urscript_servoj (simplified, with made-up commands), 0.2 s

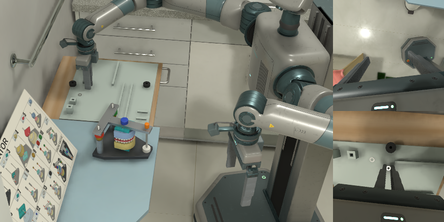R joints 90 42 -97 78 -88 83 -123, 705 -330 0, 0 0 -100, -36 -93 0, 14. L joints 18 114 1 123 120 -93 30, 355 486 254, 0 0 -100, 0 -100 0, 128. Torso joints 608. Base. Camera 757 1380 1319, -16 -74 -65, -98 19 3
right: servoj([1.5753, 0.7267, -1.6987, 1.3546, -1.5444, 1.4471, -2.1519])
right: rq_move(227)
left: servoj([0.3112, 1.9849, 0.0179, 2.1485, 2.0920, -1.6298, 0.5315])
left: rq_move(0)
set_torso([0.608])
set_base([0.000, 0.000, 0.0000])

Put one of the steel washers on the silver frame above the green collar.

right: servoj([1.6236, 0.7092, -1.6825, 1.4020, -1.5234, 1.4980, -2.0895])
right: rq_move(255)
left: servoj([0.3142, 1.9842, 0.0159, 2.1488, 2.0917, -1.6308, 0.5312])
set_base([0.000, 0.000, 0.0005])
